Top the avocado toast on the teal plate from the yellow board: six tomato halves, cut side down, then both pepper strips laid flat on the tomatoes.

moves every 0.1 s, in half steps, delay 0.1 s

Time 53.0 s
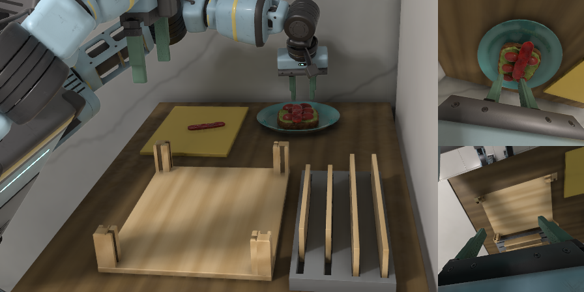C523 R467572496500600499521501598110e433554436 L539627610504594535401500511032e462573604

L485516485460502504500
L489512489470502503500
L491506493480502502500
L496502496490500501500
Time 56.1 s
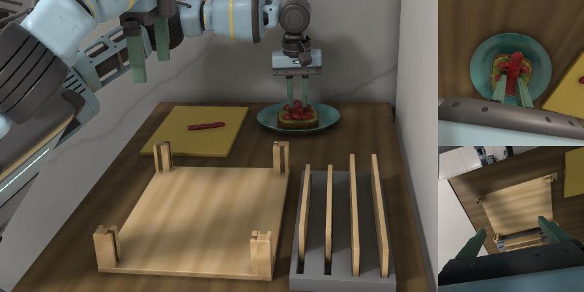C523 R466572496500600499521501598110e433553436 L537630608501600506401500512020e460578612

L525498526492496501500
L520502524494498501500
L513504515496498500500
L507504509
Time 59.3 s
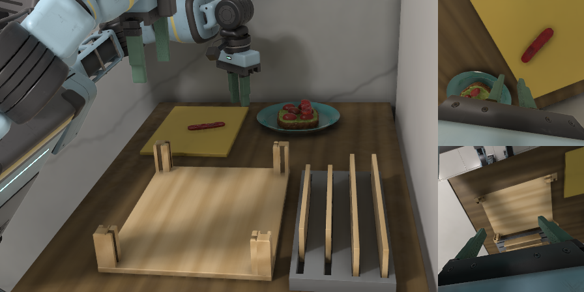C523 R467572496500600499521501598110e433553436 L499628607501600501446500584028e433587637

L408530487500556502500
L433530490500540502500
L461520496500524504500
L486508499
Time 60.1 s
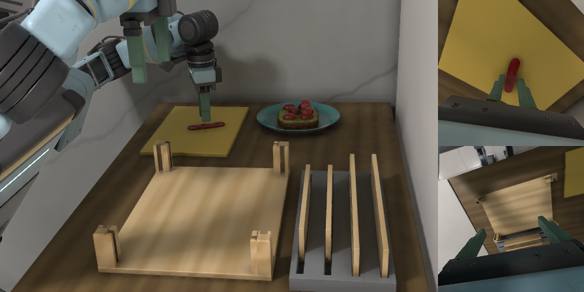C523 R467572496500600499521501598110e433553436 L481635604500600501483499599028e421606644

L502526502500498500500
L500518500
hold
L500502500
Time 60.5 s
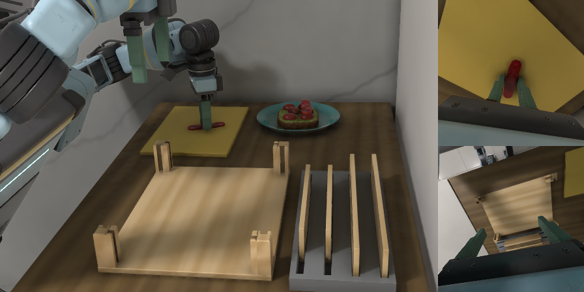C523 R467572496500600499521501598110e433553436 L481640604500600500482500598028e421608645

hold
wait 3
L500500500500500500497
L500500500500500500496
hold
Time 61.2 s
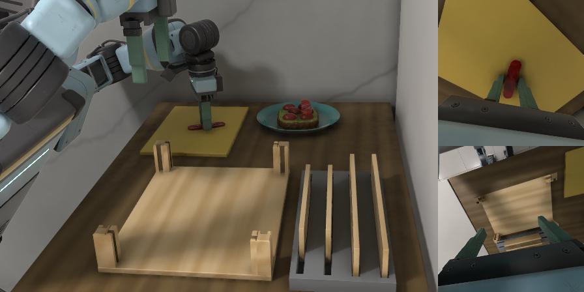C523 R467572496500600499521501598110e433553436 L481640604500600500482500598029e420608645

L500500500500500500497
hold
L500500500500500500497
hold
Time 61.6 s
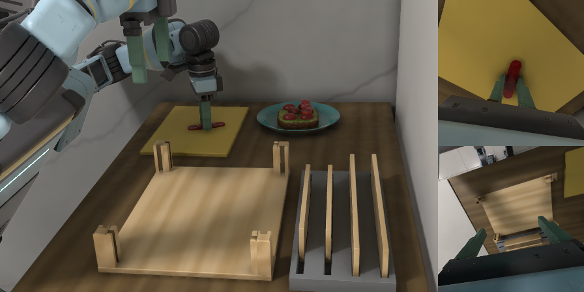C523 R467572496500600499521501598110e433553436 L481640604500600500482500598025e420608645

L500502500500500500497
hold
hold
hold
hold
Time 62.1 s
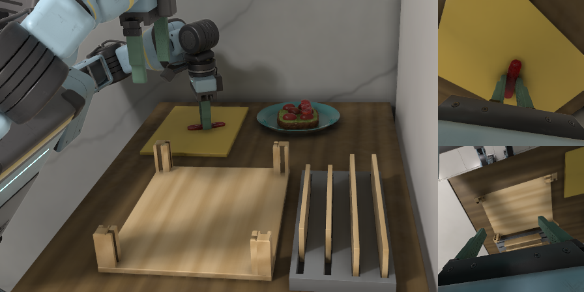C523 R467572496500600499521501598110e433553436 L481640604500600500482500598021e420608645

L500490500
L500470500
L512456501500492500500
L532456503500476500500
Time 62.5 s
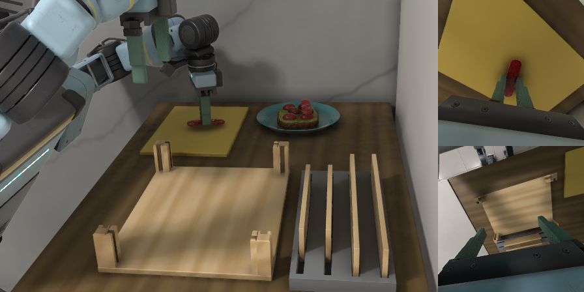C523 R467572496500600499521501598110e433553436 L482636604500600500481500598021e421607645

L557462507500458500500
L575464509498444500500e542430476
L588470512498436500500e549432467
L592480511500432500500e552436461
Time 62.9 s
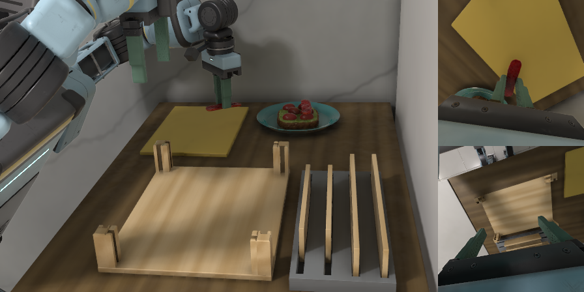C523 R467572496500600499521501598110e433553436 L495627606499600500449500586021e428594641

L593490511502432500500
L593496511500432498500
L594500513500430498500
L594502513500430500500
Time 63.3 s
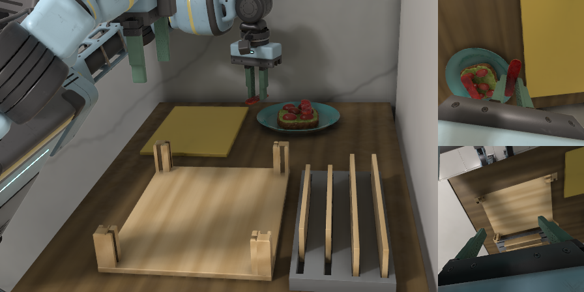C523 R467572496500600499521501598110e433553436 L515625609499600500413500549021e440581631

L581510510500440500500
L561522508500454498500
L537522506502472498500
L515512505502488498500
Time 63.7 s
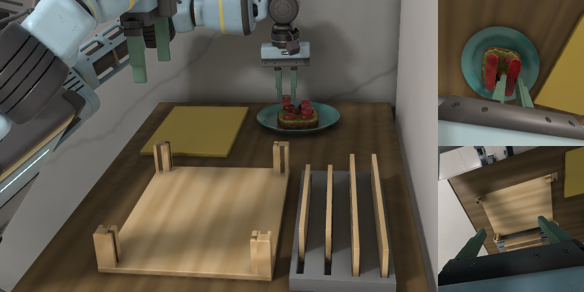C523 R467572496500600499521501598110e433553436 L531628611499600500400499510021e454577618

hold
hold
L500500500
hold
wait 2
